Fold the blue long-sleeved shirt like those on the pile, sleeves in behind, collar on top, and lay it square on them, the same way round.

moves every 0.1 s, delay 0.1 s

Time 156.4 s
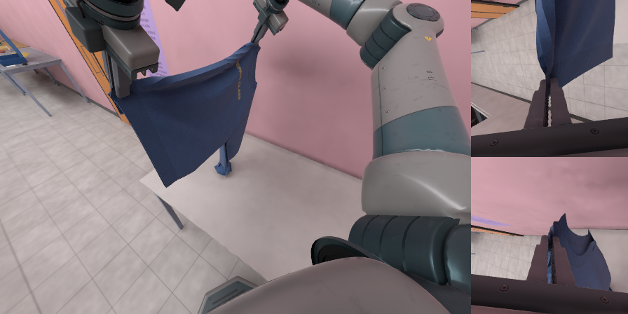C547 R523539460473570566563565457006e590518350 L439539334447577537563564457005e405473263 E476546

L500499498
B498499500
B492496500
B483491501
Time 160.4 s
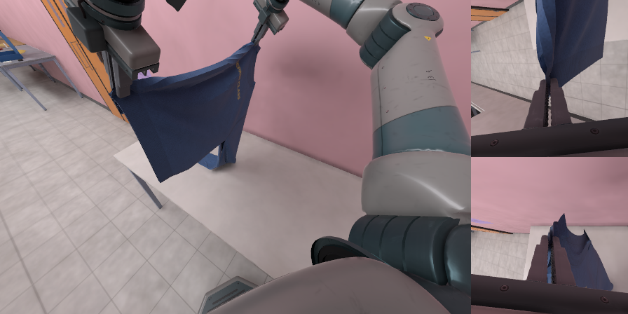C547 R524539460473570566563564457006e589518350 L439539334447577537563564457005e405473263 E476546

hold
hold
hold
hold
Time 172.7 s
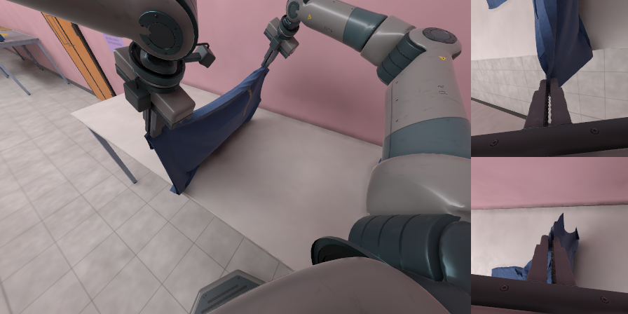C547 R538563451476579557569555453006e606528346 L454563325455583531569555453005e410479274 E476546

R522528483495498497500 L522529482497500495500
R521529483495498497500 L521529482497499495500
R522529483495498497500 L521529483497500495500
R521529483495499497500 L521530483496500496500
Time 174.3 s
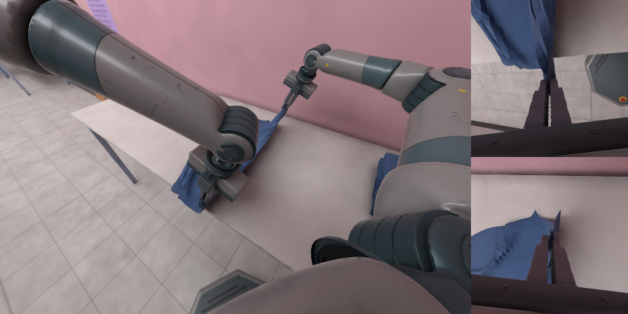C547 R566604431485593534578533446006e624542337 L482604305468594512578533447005e429499297 E476546

R507510493 L506511493
L502504496499499499500
hold
L499499498
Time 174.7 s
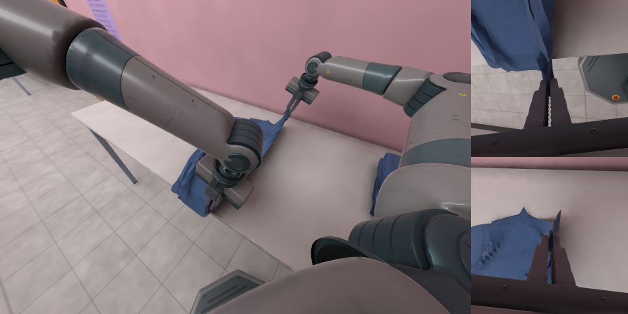C547 R569610429486594532579530446006e625544336 L485610303470595509579530446005e431504300 E476546

R499498499
hold
B497498500
B487492500
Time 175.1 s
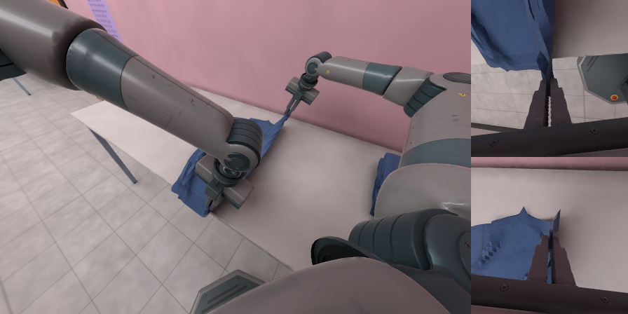C547 R569610429486594531579530446006e625544336 L485610303470595508579530446005e431504300 E476546

R500498498500500500500 B473484500
B461477500
B453472500
B451471500
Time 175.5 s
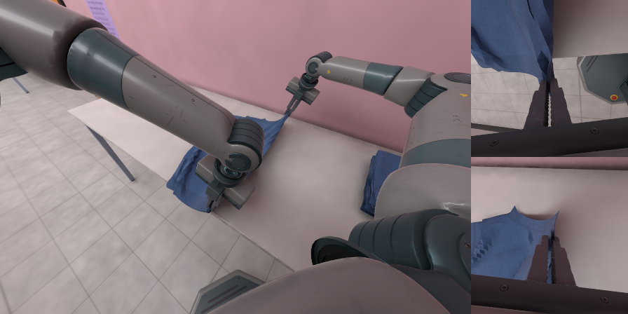C547 R570610428486594531579529446006e629544333 L486610302470595508579530446005e436503297 E476546

B454473500
B462478500
R496499501 B474485500
B488493500
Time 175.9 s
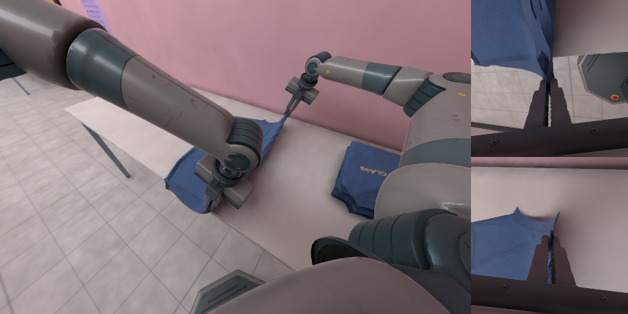C546 R568610429486594531579530446006e624544337 L484610303470595509579530446005e431504300 E476546

hold
L498500500
hold
hold
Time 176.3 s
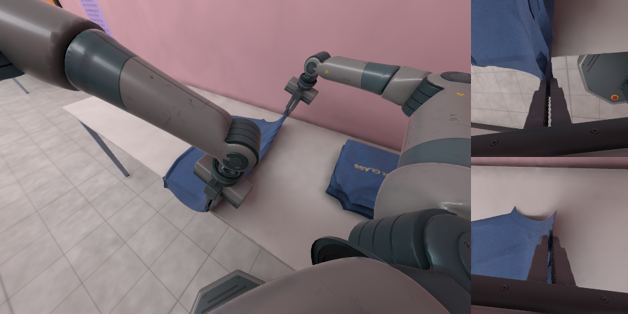C547 R569610429486594531579529446006e625544336 L484610303470595508579529446005e431504299 E476546

hold
hold
hold
hold
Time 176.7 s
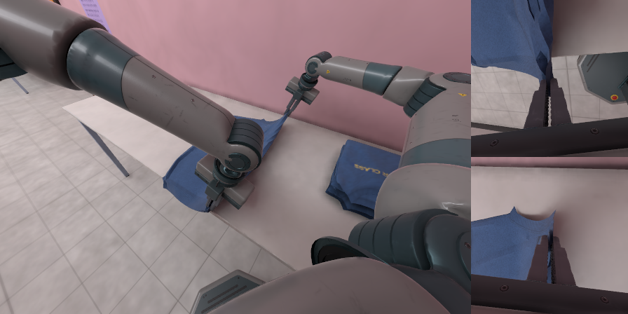C546 R569609429486594531579530446006e625544336 L485610303470595508579530446005e431504300 E476546

hold
hold
hold
hold
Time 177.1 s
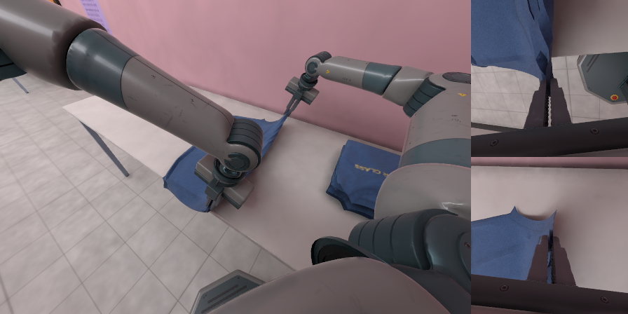C547 R569610429486594531579530446006e625544336 L485610303470595508579530446005e431504300 E476546

hold
R501503498500500501500 L501504498500500501500
R504509496501500502500 L503510496500500502500
R507516494501500503500 L507517494500499504500
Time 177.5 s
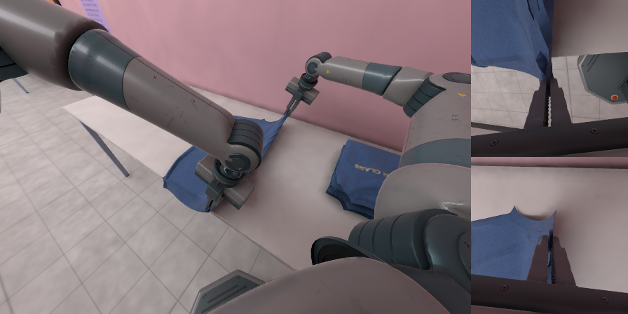C547 R569610429486594531579530446006e625544336 L485610303469595508579530446005e432504300 E476546

R510521493502500503500 L509522493500499505500
R510524493501499504500 L510525492500499505500
R510525493501499504500 L510526492500499505500
R509525492501499505500 L509526492500499505500e527526512
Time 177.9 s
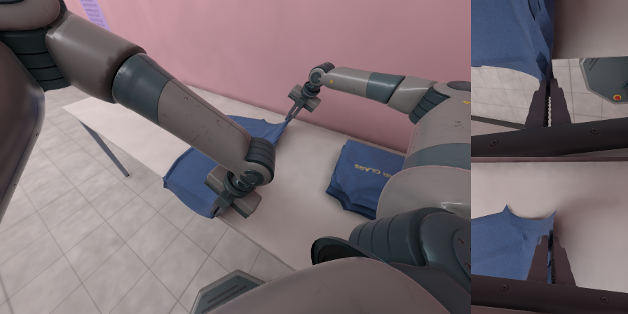C547 R573619427481593532577535447006e630549332 L488619300463593508577535447005e443510304 E476546

R509525492502499505500 L509526492500499505500e521537515
R510525492502499505500 L509526492500499505500e517545516
R509525492501499505500 L509525492500499505500e515546515
R507520493501499504500 L507521493501499505500e515539511
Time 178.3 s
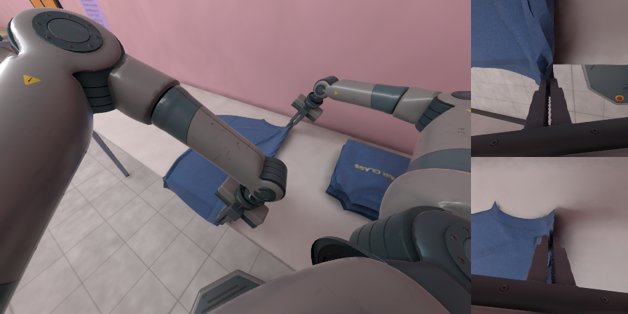C547 R576628424475591534576540448006e634552328 L491628298457590507575540448005e450523309 E476546

R505515495501500503500 L506515494e510531508
R503508496501500502500 L503509496
hold
L500501499500500500500
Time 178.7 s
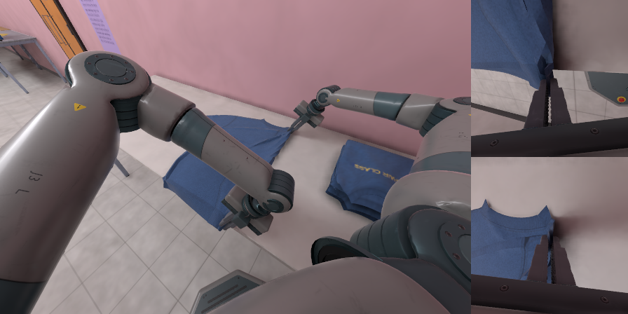C547 R577633423472590534575543449006e635554326 L493633297454589508575543449005e453531311 E476546

hold
hold
hold
R499498499500500500530 L499499498500500500531
hold
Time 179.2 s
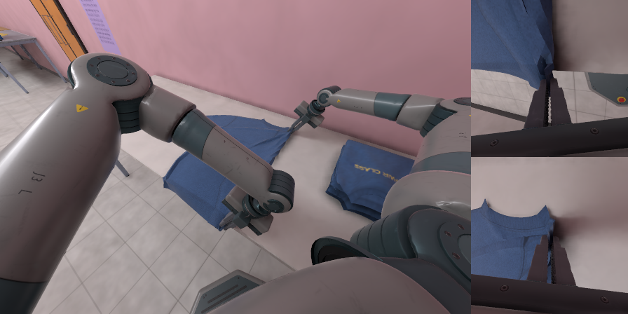C547 R577633423472590534575543449006e635554326 L493633297454589507575543449005e453531311 E476546

hold
hold
hold
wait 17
R504490496500500500524 L503490498500500499524e496506501
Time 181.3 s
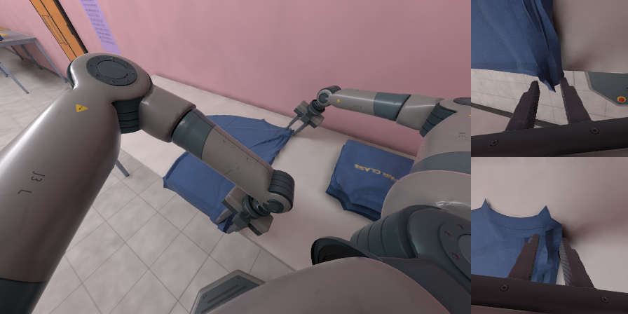C547 R577633423472590534575543449036e635554327 L493633297454589507574543449036e453531311 E476546

R509479494 L506479496499500498500e489508502
R511463492499500498500 L506464496498500496500e482499500
R508452491498500497500 L504454498497500494500
R500448490496500494500 L498450502496501490500
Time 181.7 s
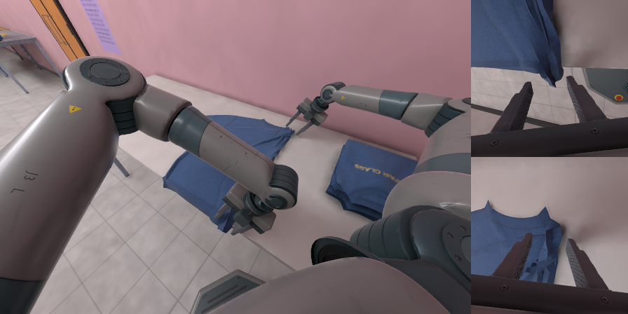C547 R580625422473590534575542449060e637552324 L495625296457590506576540448060e447530311 E476546

R492449489495500493500 L492450508495502486500e446473490
R485451489494500492500 L484453513496502484500e435474486
R481453488494500492500 L478455518498501484500
R479457487495500494500 L472459520500499487500
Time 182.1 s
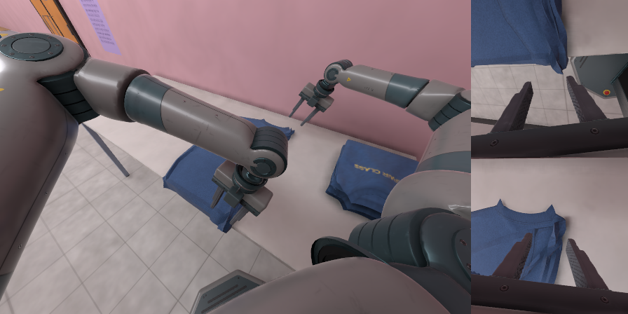C547 R578608419480594529578533446060e634547327 L492609300472596502580525445060e426521307 E476546

R479462486496500495500 L466463521501496489500
R480468486497500497500e488484510 L460468521502494491500
R480472486497500497500 L456472520502492492500
R480475486 L453475518502491493500
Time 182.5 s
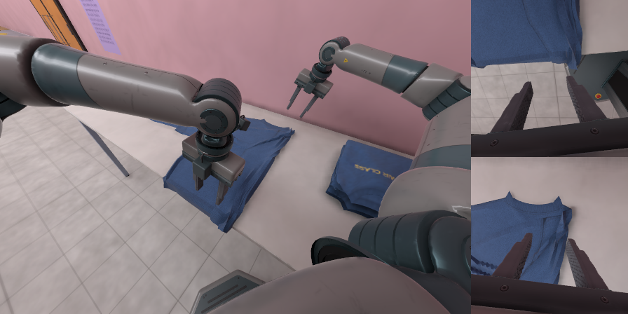C547 R571596414485596524579526445060e631542330 L480596307485599502585514449060e404518298 E476546

R480477487497499498500 L451478517502490494500
R479478487498499498500 L450480516501489495500
R478478487498500498500 L448482515501489496500
R477478486498500498500 L447484513501489496500
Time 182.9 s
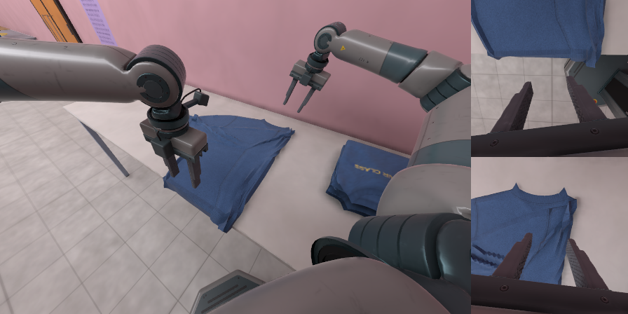C547 R565589411487597522580523445060e628539333 L466590313492600503590508458060e389518290 E476546

R475477486 L445486511501489497500
R473477486498499498500 L444488508501490498500
R471476486 L444489506500490498500
R470477487498500499500 L444490503500490498500e466505464
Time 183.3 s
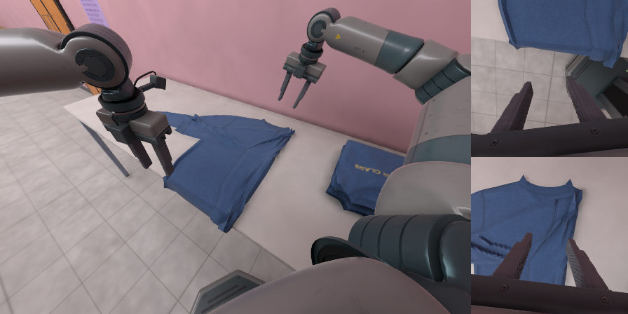C547 R556581406490597520581520445060e623534337 L445584318497600503596504471060e371521275 E476546

R469477487497500499500 L443491500500490499500
R467478488e476483513 L443492496500490499500
R467479488497500499500e475481512 L443493493500491499500
R466480489498500500500 L443494491500491499500
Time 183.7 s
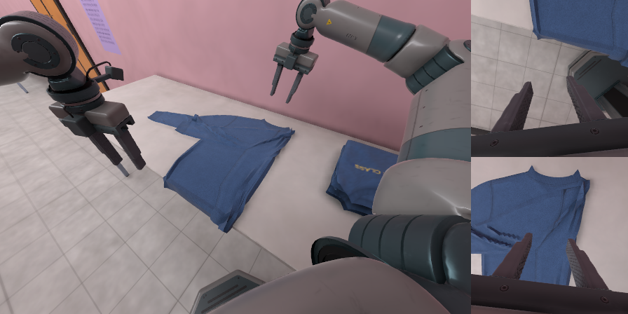C547 R545574402491598517581517444060e616528340 L426581318499600502599502483060e360523262 E476546

R466481489498500500500 L442495489499491499500
R466482489498499500500 L443496487499491500500
R467483490498499500500 L445497486499491500500
R471486492 L454497487499493500500
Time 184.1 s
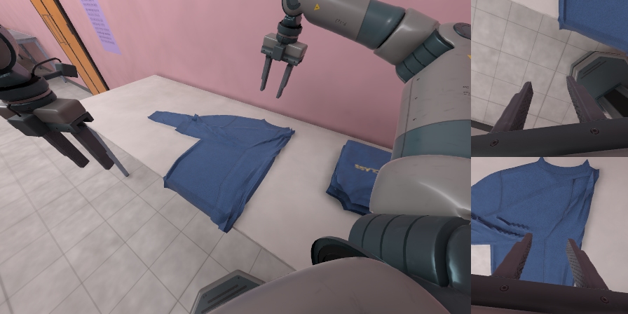C546 R536568399491599515581516444060e610524343 L409580315500600501600500492060e353526252 E476546

R478490493499500501500 L466498489499495500500e490503478
R488494495 L481499493
L492499496
R500499499 L499499498500499501500
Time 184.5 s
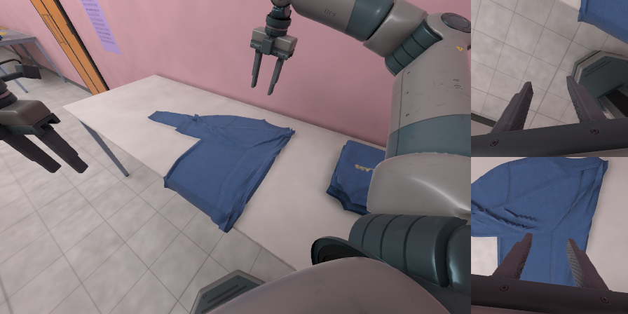C546 R527564397491599513581515444060e604521346 L396580312500600500600500499060e349528242 E476546

L500499499
hold
hold
hold
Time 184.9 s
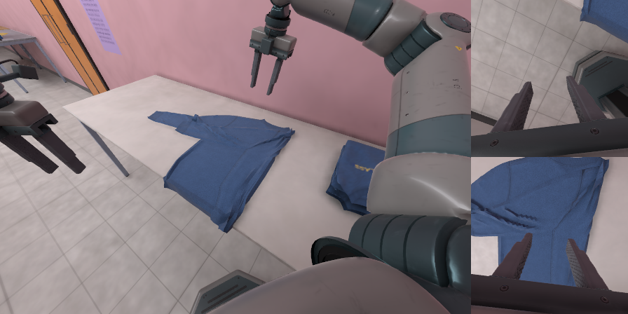C546 R527565397490599513581515444060e604521346 L395580311500600500600500500060e349527242 E476546

L501499499
hold
R501499499 L501499500
hold
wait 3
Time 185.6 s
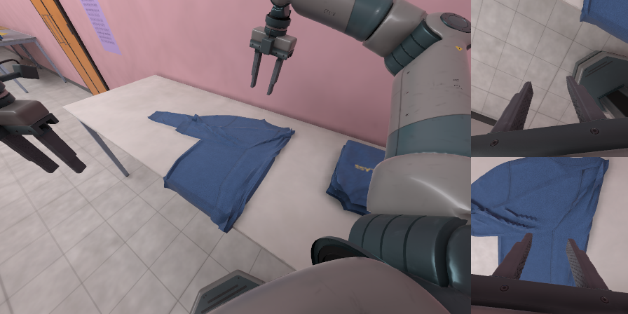C546 R527565397490599513581515444060e604521346 L396580312500600500600500500060e349527242 E476546

B505505496
B514514490
B524523482
B532531476
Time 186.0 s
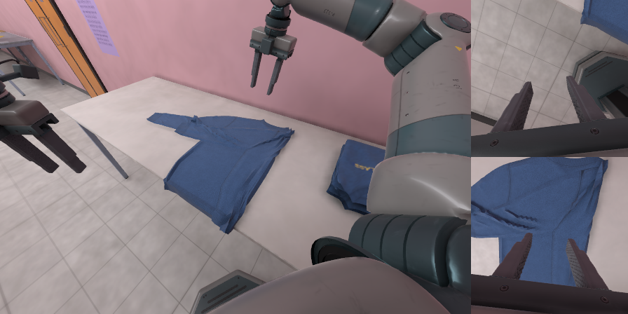C546 R526565398490599513581516444060e602521347 L395579312499600500600501500060e348528243 E476546

L497502500 B539538471
B544542467
B546544465
B545543466
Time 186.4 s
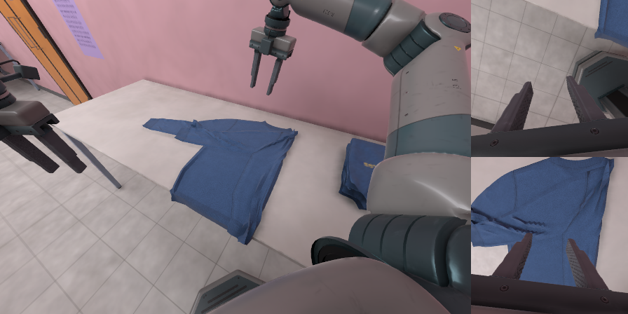C546 R527565398490599513581515444060e605521346 L396580312500600500600500500060e352528239 E476546

B542540468
B537535472
R502499498500500500500 B529529477
B520521484
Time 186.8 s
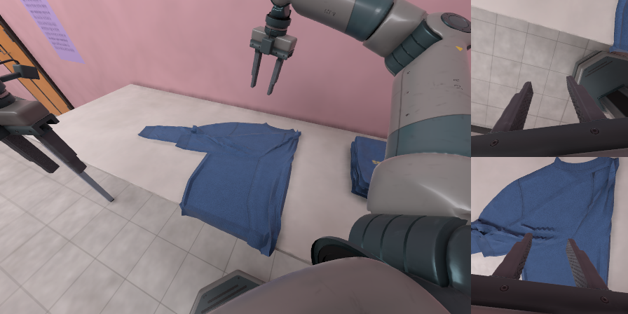C547 R527565397491599513581515444060e605521345 L396580311500600500600500500060e350527242 E476546

B511511491
hold
R504499499
hold
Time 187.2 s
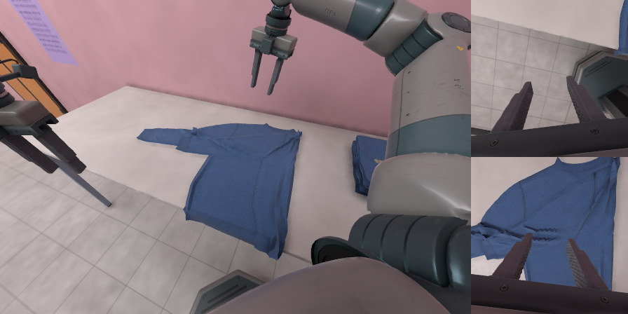C546 R527564397490599513581515444060e604521346 L396580311500600500600500500060e349527242 E476546

hold
hold
hold
hold
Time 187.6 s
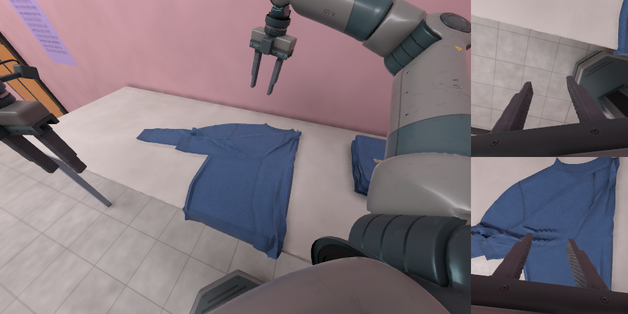C547 R527565397490599513581515444060e604521346 L396580312500600500600500500060e349527242 E476546

hold
L506499508500501500490
L512500520500503500500
L520502534501505500500
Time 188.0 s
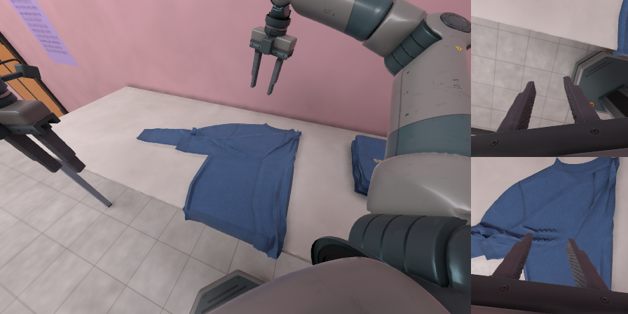C546 R527564397490599513581515444060e604521346 L397580314500600500600500499050e350527245 E476546

L526504544501506500500
L529505549501507500500
L530507550501507500500
L530510550502507499500e529502546
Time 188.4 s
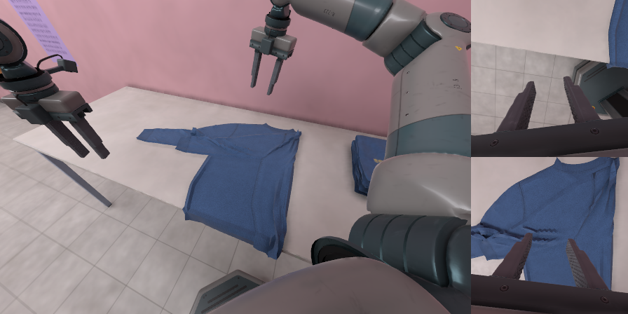C547 R527565397490599513581515444060e603521346 L406582330500600500600500491050e358527261 E476546

L529512550502507499500
L528514549503507500500
L528517549502507500500
L527519549503507500500
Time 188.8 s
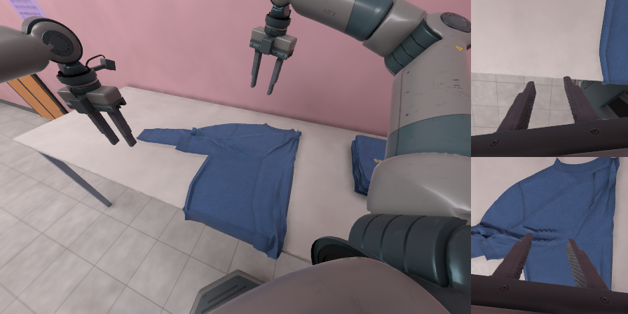C547 R527565397490599513581515444060e603521346 L416587348501600502598500483050e369529276 E476546

L527521549502507499500
L526523548503507500500
L525525547503507500500
L524528545503507500500e538516532
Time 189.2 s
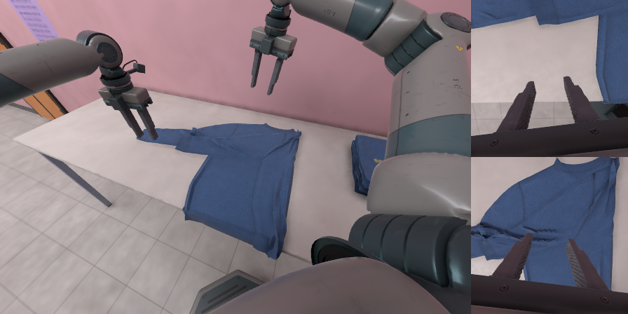C547 R527565397490599513581515444060e603521345 L425594365501600503597499475050e381534289 E476546

L522532543503506500500
L520537540503506500500
L517542536503505500500
L515546533503505500500
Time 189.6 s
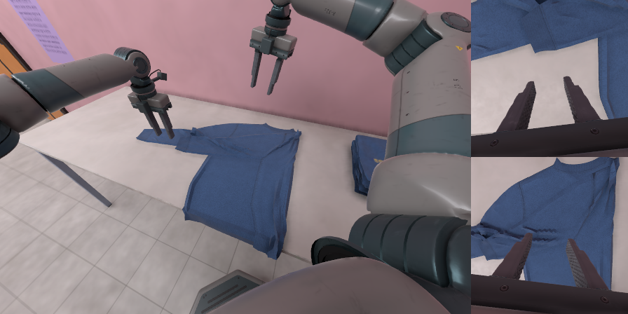C547 R527565397490599513581515444060e603521345 L432607379502600505595499468050e394541299 E476546

L513547530503505500500
L510540523
L507530516502503500500
L503517508
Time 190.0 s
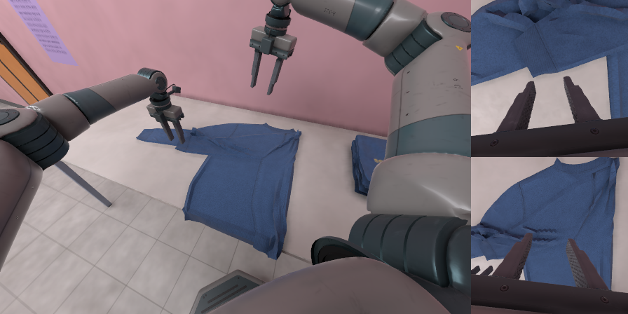C547 R527565397490599513581515444060e603521345 L436621388503600506593500463050e403551304 E476546

L501508503
hold
hold
hold
hold
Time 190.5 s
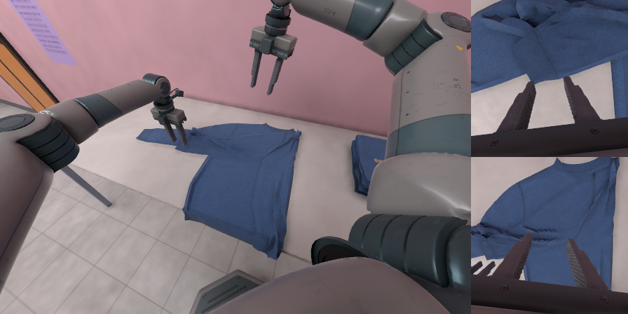C547 R527565397490599513581515444060e603521345 L437623389503600507593500462050e404552305 E476546

hold
L498498498
hold
hold
hold
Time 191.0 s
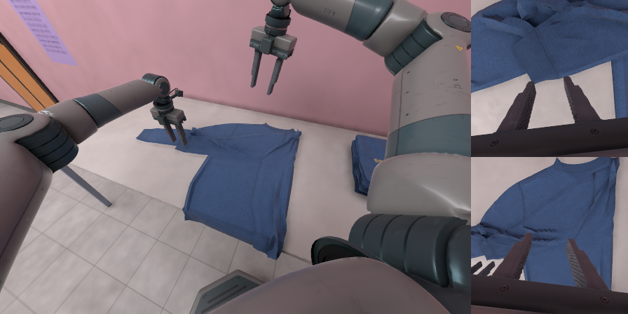C547 R527565397490599513581515444060e603521345 L436623389503600507593500462050e404552305 E476546

L500503499
L501507499
L501512500499500500500
L501515500
L501518500498500501500e516510507
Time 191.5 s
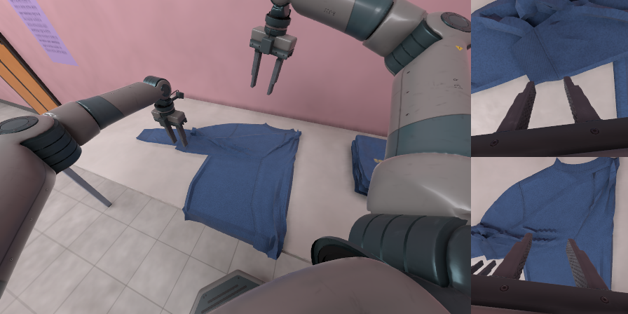C547 R527565397490599513581515444060e603521345 L437626389503600506593500462050e404554305 E476546

L501519500e515510507
L501519499498500501500
L500518499
L499515498
